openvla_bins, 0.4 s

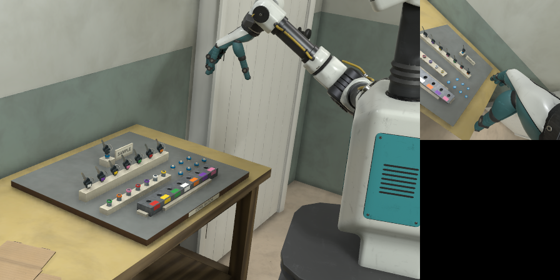R 51 -189 1697, -3 93 36, -91 -17 37, 96, tips 15 -12 123, 21 106 124, 4 106 125, -13 107 122, -28 104 102. Base. Camera 773, 9 -92 -38

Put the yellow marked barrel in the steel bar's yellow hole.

81 180 125 130 136 135 255 128 128 128 128 128 128 128 128 128 128 128 128 128 128 128 128 128 128
